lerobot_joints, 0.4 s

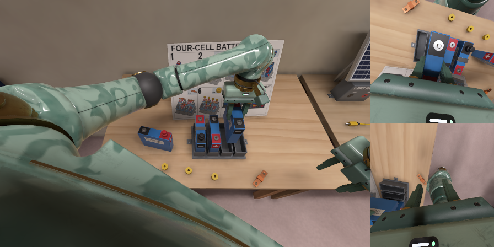R joints 98 54 -110 122 -123 89 -103, 380 -234 223, 1 0 -100, -57 -82 0, 50. L joints 56 11 -54 82 113 -139 -41, 456 51 191, -17 -10 -98, -51 86 0, 34. Torso joints 424. Base. Camera 99 35 646, 45 27 -85, 52 -86 0
{"right_j1.pos": 98.1, "right_j2.pos": 54.3, "right_j3.pos": -110.0, "right_j4.pos": 122.2, "right_j5.pos": -123.5, "right_j6.pos": 89.0, "right_j7.pos": -103.0, "right_grip.pos": 45, "left_j1.pos": 56.3, "left_j2.pos": 11.3, "left_j3.pos": -53.5, "left_j4.pos": 82.0, "left_j5.pos": 112.6, "left_j6.pos": -138.6, "left_j7.pos": -41.1, "left_grip.pos": 31, "t1.pos": 423.9, "forward.pos": 0.0, "left.pos": 0.0, "turn_left.pos": 0.0}

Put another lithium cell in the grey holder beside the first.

{"right_j1.pos": 98.1, "right_j2.pos": 54.4, "right_j3.pos": -110.1, "right_j4.pos": 122.3, "right_j5.pos": -123.6, "right_j6.pos": 89.0, "right_j7.pos": -102.9, "right_grip.pos": 45, "left_j1.pos": 50.9, "left_j2.pos": 10.2, "left_j3.pos": -51.5, "left_j4.pos": 80.5, "left_j5.pos": 105.4, "left_j6.pos": -135.6, "left_j7.pos": -46.2, "left_grip.pos": 22, "t1.pos": 424.3, "forward.pos": 0.1, "left.pos": -0.1, "turn_left.pos": 0.0}
